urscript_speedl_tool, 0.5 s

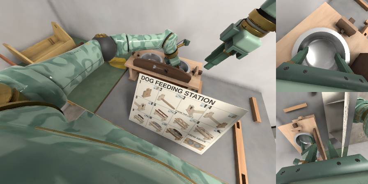R 268 233 281, -24 96 11, -43 0 -90, 34. L 244 415 440, 51 86 4, 9 -1 -100, 87. Base. Camera 572, 0 84 54, 100 0 0

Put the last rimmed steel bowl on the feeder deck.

speedl(in_tool([0.000, 0.000, 0.000, 0.00, 0.00, 0.00]), a=5) # right
rq_move(177) # right
speedl(in_tool([-0.007, 0.000, 0.012, 0.00, 0.00, 0.00]), a=5) # left
rq_move(41) # left
set_base([0.000, 0.000, 0.000])
